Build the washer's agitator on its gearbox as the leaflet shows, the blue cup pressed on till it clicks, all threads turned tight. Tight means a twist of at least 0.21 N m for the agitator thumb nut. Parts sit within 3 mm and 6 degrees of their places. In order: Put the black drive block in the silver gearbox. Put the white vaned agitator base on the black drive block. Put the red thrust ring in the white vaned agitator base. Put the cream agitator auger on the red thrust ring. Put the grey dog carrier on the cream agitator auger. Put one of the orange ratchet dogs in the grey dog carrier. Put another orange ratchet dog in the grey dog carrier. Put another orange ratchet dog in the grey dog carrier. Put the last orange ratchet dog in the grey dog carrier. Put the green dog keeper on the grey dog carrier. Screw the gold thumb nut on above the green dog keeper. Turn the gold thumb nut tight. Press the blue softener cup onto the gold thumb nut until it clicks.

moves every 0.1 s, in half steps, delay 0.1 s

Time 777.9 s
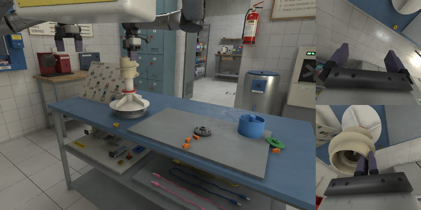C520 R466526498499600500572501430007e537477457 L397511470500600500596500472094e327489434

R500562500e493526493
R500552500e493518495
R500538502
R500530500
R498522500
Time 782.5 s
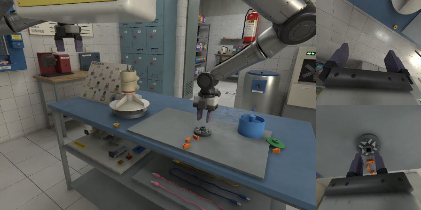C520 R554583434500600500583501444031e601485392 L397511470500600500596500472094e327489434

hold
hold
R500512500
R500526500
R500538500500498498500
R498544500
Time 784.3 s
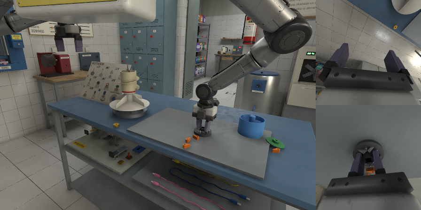C520 R554594435500600500583500445026e597492394 L397511470500600500596500472094e327489434

hold
R500500500500500500500
hold
hold
R498484502
R495466505
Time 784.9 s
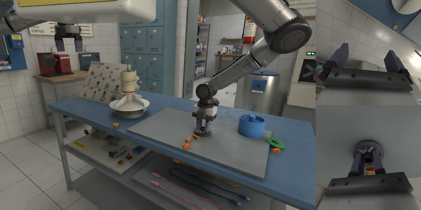C520 R554593435500600500583500445026e597491394 L397511470500600500596500472094e327489434

R482454514
R468448524e502484522
R453448533e496488533
R449452540e489494539
R439450544e482500546
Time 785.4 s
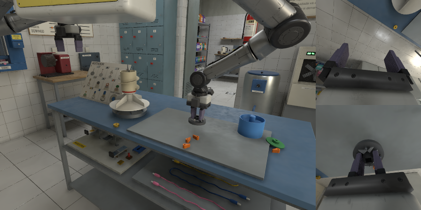C520 R545580442500600500583500445026e597488399 L397511470500600500596500472094e327489434

R430444550e478500555
R425440555e471498562
R425438557
R425438557
R425438555
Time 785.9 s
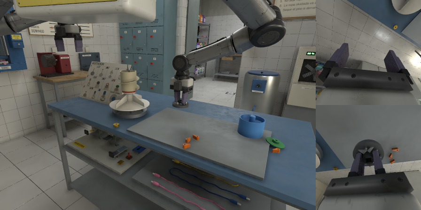C520 R525564456500600500583500445026e589487416 L397511470500600500596500472094e327489434

R425438555
R425440555e452484570
R425440555
R425438557
R425438557
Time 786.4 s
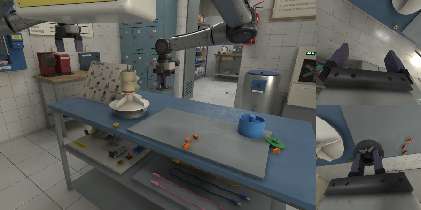C520 R505548471500600500583500445026e576484434 L397511470500600500596500472094e327489434

R425438555
R427438555e436472559
R425438555e432468558
R425438557e428468552
R425438557e425470547
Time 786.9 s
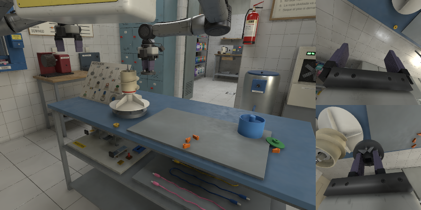C520 R485531486500600500583499445026e557477450 L397511470500600500596500472094e327489435

R425442557e421466544
R425446555
R427456553
R432472550
R445496541
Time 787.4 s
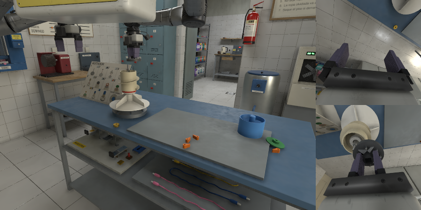C520 R465518501500600499583499445026e535470459 L397511470500600500596500472094e327489434

R459520530
R477542519502498502500
R489556508
R498552502500500500500
R500538500
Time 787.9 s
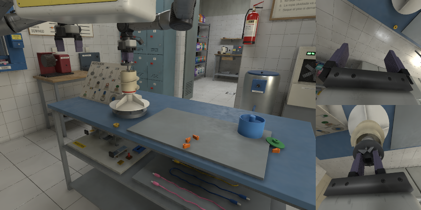C520 R459529505500600500584500445026e526475459 L397511470500600500596500472094e327489434

R500518500
R500506500
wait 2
R502500500
R502504500
R502508500
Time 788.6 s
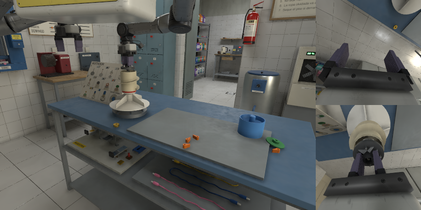C520 R459531505500600500584500445026e525476459 L397511470500600500596500472094e327489434

R500508500
R500508500502500500500
R500510500
R500510500
R500510500
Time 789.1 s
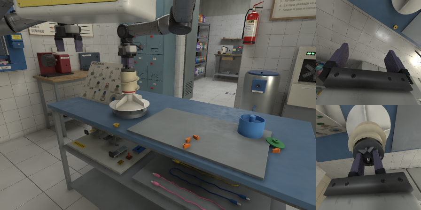C520 R459534505500600501584500445026e525478458 L397511470500600500596500472094e327489434

R500510500e498498500
R500510500
R500510500
R500512500
R500510500
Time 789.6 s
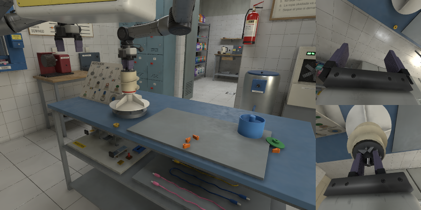C520 R459537505500600501584500445026e525478458 L397511470500600500596500472094e327489434

R500508500
R500508500
R500506500
R500502500500500500510
R500500500500500500505
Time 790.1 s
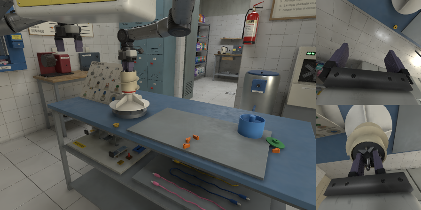C520 R459539505500600501584500445026e524479458 L397511470500600500596500472094e327489434

hold
hold
hold
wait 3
R500484500
R500466500
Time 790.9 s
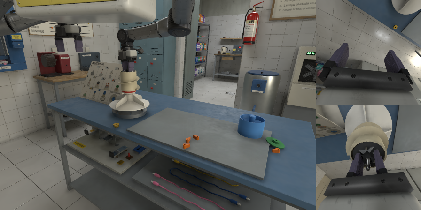C520 R459538505500600501584500445031e524479458 L397511470500600500596500472094e327489434

R502448500
R507442495
R517450484
R531466472500502500510e549482499
R545486457500504500500e564492492
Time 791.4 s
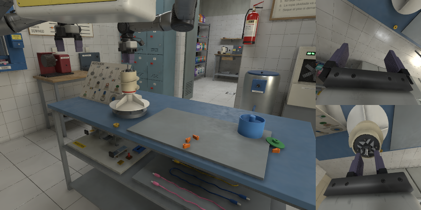C520 R461526503500600501584500445031e532473459 L397511470500600500596500472094e327489434

R555504447498504500500
R562524439498504500500
R565540437498506500500
R567550434
R567554434500504500500
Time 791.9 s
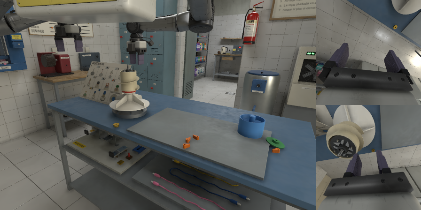C520 R477530488500600501581500441041e553479451 L397511470500600500596500472094e327489434

R567556436500506500500e573524454
R569558434498506498500
R569556434498504500500
R571558432500504500500
R571560432500506500500
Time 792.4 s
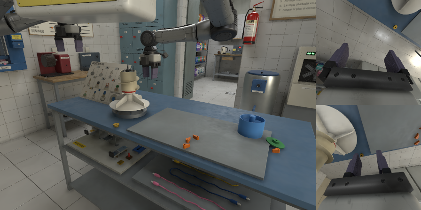C520 R495545470500600500578501438041e572486436 L397511470500600500596500472094e327489434

R569558434e559518436
R569558434500504500500e557512434
R569556436500506500500e552512431
R569558434498506500500e549510428
R571558432498504500500e545508426
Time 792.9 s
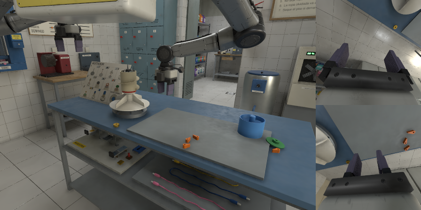C520 R514561452500600500575501434041e587490418 L397511470500600500596500472094e327489434

R571558434500504500500e543506425
R569558434500506500500e537504428
R569558432e533500429
R569556434500504500500e528498432
R564552439500506500500e523496439
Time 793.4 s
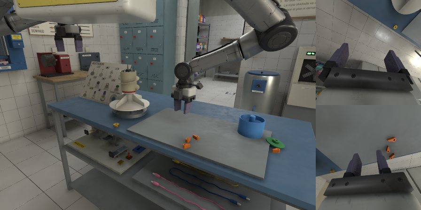C520 R533577434499600500573500431041e597490398 L397511470500600500596500472094e327489434

R557548446
R541534460500502500500
R528522474500502498500
R512510490
hold
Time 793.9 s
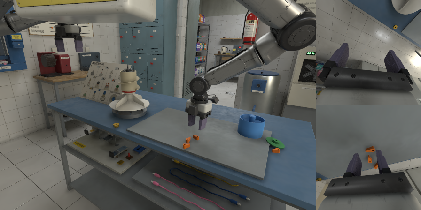C520 R545586422500600500570500429041e600490389 L397511470500600500596500472094e327489434

hold
R500500500
hold
R500506500
R498516500
R498530500
R498540500500502502500
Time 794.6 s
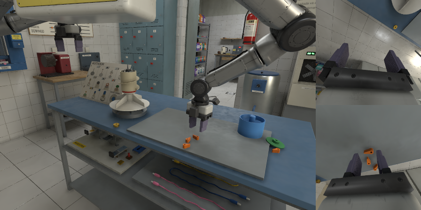C520 R545589422500600500570500429041e598492389 L397511470500600500596500472094e327489434

R500540500
R500532500
R500518500
R500508500
hold
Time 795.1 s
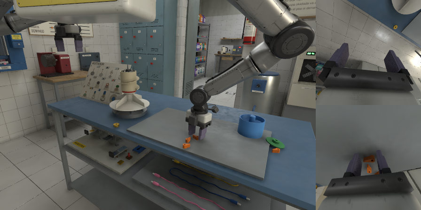C520 R545597422499600500570501428041e596496390 L397511470500600500596500472094e327489434

hold
R500498500500500500487
hold
R500500500
hold
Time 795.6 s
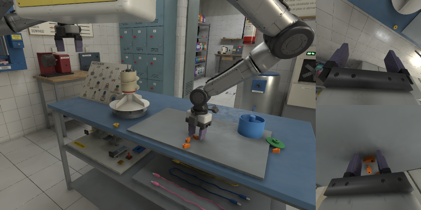C520 R545597422499600500570501428041e596496390 L397511470500600500596500472094e327489434

hold
hold
hold
hold
R498486500500500500497e505490505
R496468503
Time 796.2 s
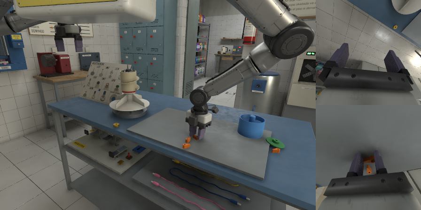C520 R544596422499600500570500428030e596495390 L397511470500600500596500472094e327489434

R487456517
R475452529
R463452542500498500500
R458456547
R451454554500498500500e483498552
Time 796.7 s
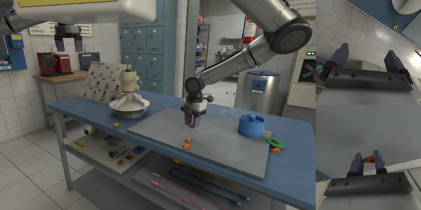C520 R537584430499600500570500429030e596492396 L397511470500600500596500472094e327489434

R444448561500498500500e477496563
R439444566500496500500
R440444568
R440444568500498500500
R440444568500498500500
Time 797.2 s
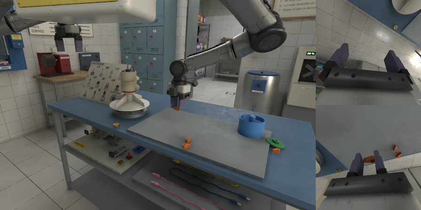C520 R522569448500600500572500431030e589492413 L397511470500600500596500472094e327489434

R440444568500496500500e458486571
R437444567e455482572
R438442569500498500500e452480570
R440444568500498500500
R440444568500496500500
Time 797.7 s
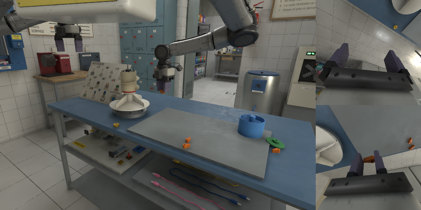C520 R505554466500600500574500432030e576487432 L397511470500600500596500472094e327489434

R437444567
R437442567500498500500
R440442568502496500500
R440444568e437468553
R439444566500498500500e436466549
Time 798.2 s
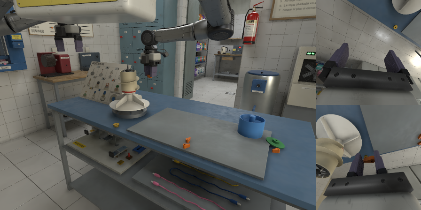C520 R489538485500600500576500435030e560481447 L397511470500600500596500472094e327489434

R438444569500498500500e429468546
R438446569500496502500e427468542
R436450571
R438458571500498500500
R443474564502496500500
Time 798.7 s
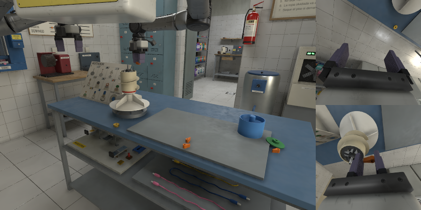C520 R472525504500600499577500436030e539473458 L397511470500600500596500472094e327489435

R449494554
R461520542
R473538530500498500500
R487542515
R497536505
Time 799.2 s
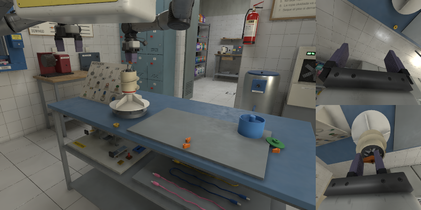C520 R462529514500600500579500438030e523474460 L396511470500600500596500472094e327489435

R500520502
R502506502
hold
hold
R500502498
R500504500
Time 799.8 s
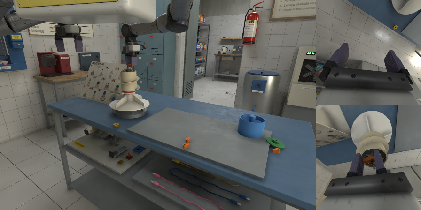C520 R462532514500600500579500438030e522475459 L397511470500600500596500472094e327489434

R500508500
R500510500
R500510500500502502500
R500510500
R502510500
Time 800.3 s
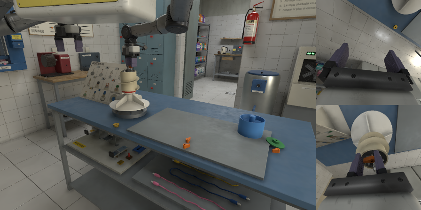C520 R462534514499600500578501438030e522477459 L397511470500600500596500472094e327489434

R500510500
R500510500
R500510500
R500510500
R500508500e498496500
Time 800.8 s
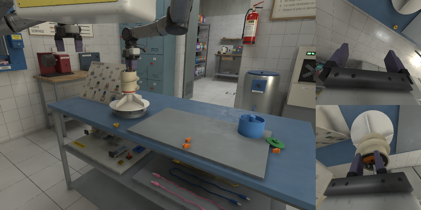C520 R462537514499600500578501438030e522478458 L397511470500600500596500472094e327489434

R500508500
hold
R500502500500500500506
hold
hold
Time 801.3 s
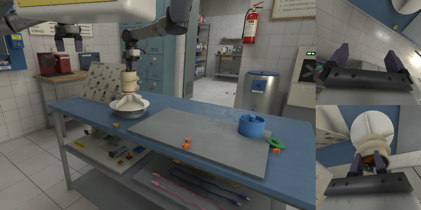C520 R462538514499600500578501438030e521478458 L397511470500600500596500472094e327489434

hold
hold
hold
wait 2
R500484500
R500466498
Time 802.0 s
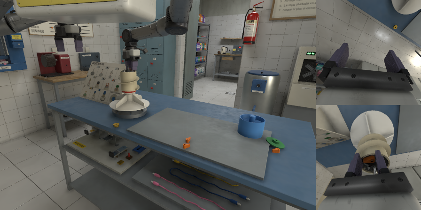C520 R462537514499600500578501438036e522477459 L397511470500600500596500472094e327489434

R502450498500498500500
R507446493
R514454479500494500500
R524468463500490500505
R533486449500486500500
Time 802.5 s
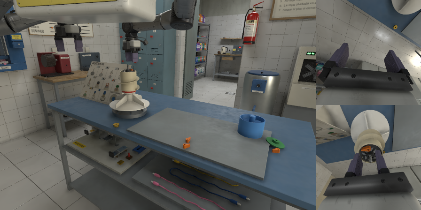C520 R465525509499600501581501441036e530472459 L397511470500600500596500472094e327489434

R539500438500484500500e573500486
R545518426500480498500
R551534417500480498500
R553546413498480500500
R551550415498480500500
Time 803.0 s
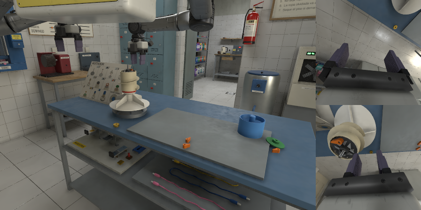C520 R478530489499600501590501456041e551476453 L397511470500600500596500472094e327489434

R551552417498480500500
R552554419500480500500e563524457
R551556417500480498500e559520458
R551554417498480498500e557520455
R550552419498480500500e554520451
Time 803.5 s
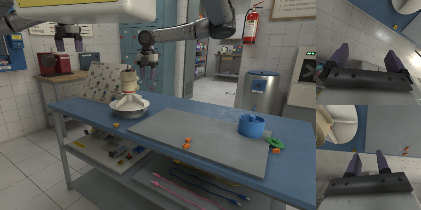C520 R491545467499600500597501474041e568483441 L397511470500600500596500472094e327489434

R549554417500480500500e553518449
R551554417500480500500
R551552417500480500500
R551552417500480500500
R551554417500480498500
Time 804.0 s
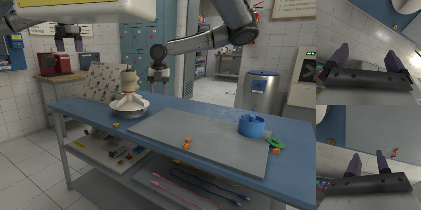C520 R505559445499600501600501493041e581488426 L397511470500600500596500472094e327489434

R551554417500482498500
R550552419500482500500e538508442
R552552419500480500500e534504443
R552552419498480500500e532506441
R551554417498480498500e529506439
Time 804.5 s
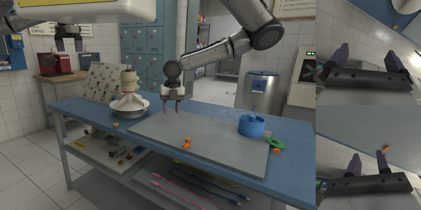C520 R519573422499600500599501511041e591490410 L397511470500600500596500472094e327489434

R550552419500480498500e525506440
R547548424500482500500
R542542433500486500500e521510431
R531530451500490500500e515510442
R518520468500492500500
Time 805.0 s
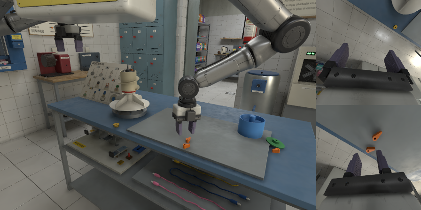C520 R530585403499600500597501525041e597493393 L397511470500600500596500472094e327489434

R508510488
hold
R500500500
hold
R500502500
R500510500
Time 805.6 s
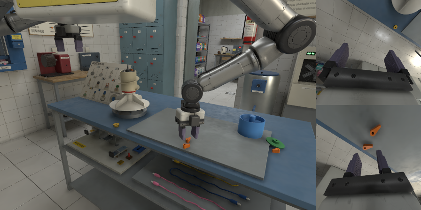C520 R532587402500600500596500527041e597493392 L397511470500600500596500472094e327489435

R500522500
R500534502
R498542502500500498500
R498536500
R498524500
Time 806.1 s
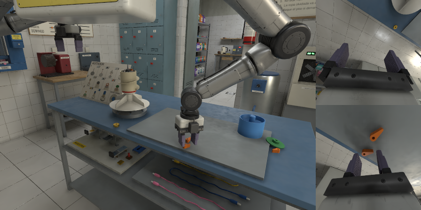C520 R531595402500600500596500527041e594498393 L397511470500600500596500472094e327489435

R502512500
hold
hold
R500500500500500500487
hold
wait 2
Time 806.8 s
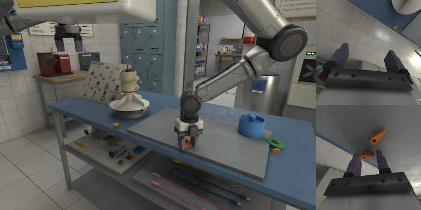C520 R532597402500600500596500527041e594499393 L397511470500600500596500472094e327489435

hold
hold
hold
R500500502500500500497
hold
hold
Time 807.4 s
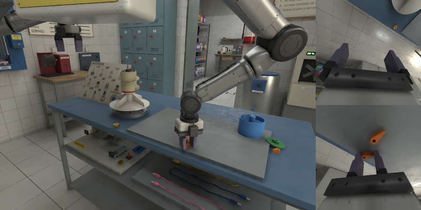C520 R532597402500600500596500527030e594498393 L397511470500600500596500472094e327489435

hold
R498484500
R497468505500498500500e509482504
R488458521500496500500e506480519
R478454537500494500500e500484531
R468454547500492500500e493488540
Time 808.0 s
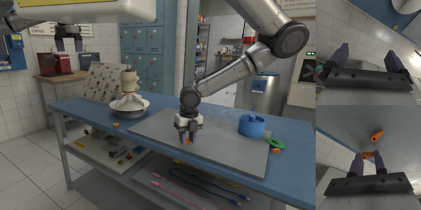C520 R530590405500600500596500529030e595495396 L397511470500600500596500472094e327489434

R465458553500490500500e487490549
R459456565500488500500e479490561
R453452574500486500500e475486570
R448448579500486500500e467484575
R448446579500486500500e466480576
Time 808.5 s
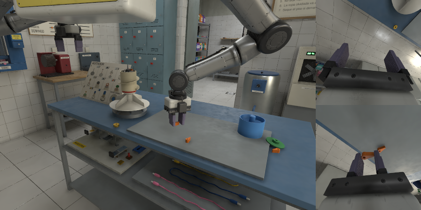C520 R519577422500600500592500539030e589491413 L397511470500600500596500472094e327489434

R448446579500486500500e464474576
R449446583500486500500
R447446583500486500500
R446446581500484500500
R448446579500484502500
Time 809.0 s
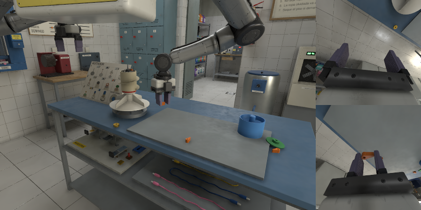C520 R505563444500600500586500551030e578484432 L397511470500600500596500472094e327489434

R448446581500486500500
R449446583500486500500
R448446581502486500500e447460555
R448446581502486500500e447458551
R448444581500486500500
